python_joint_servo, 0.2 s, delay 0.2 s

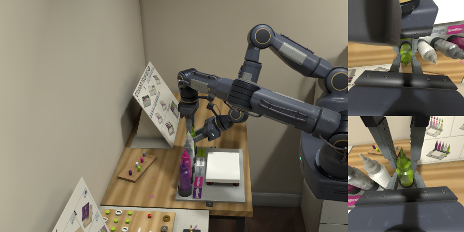R joints -11 62 4 105 24 -47 -33, 611 -49 81, 84 9 -53, 10 -99 -1, 39. L joints -12 78 39 41 -57 83 -142, 615 -48 130, 0 1 -100, 8 100 1, 28. Torso joints 576. Base. Camera 293 1318 951, 24 -85 -48, -97 -24 -6
right.servo_j([-0.187, 1.086, 0.063, 1.827, 0.425, -0.823, -0.577])
right.gripper.move(0.039)
left.servo_j([-0.215, 1.367, 0.675, 0.720, -0.993, 1.442, -2.483])
left.gripper.move(0.028)
torso.move(0.576)
base.move(0.000, 0.000, 0.000)

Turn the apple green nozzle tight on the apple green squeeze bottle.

right.servo_j([-0.176, 1.084, 0.065, 1.830, 0.396, -0.814, -0.573])
right.gripper.move(0.052)
left.servo_j([-0.215, 1.367, 0.676, 0.719, -0.993, 1.443, -2.495])
left.gripper.move(0.039)
